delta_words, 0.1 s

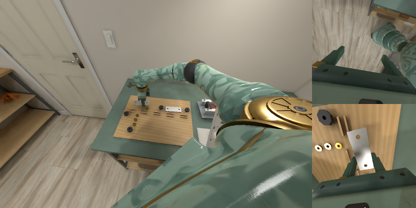R -85 541 493, -1 100 0, 4 0 100, 43. L -416 268 -9, 0 100 0, 99 0 -13, 110. Base. Head -37 49. Camera 1465, 0 75 66, 100 0 0

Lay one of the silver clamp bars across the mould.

R right 0 close 10 L left 1 B472474499 E500500
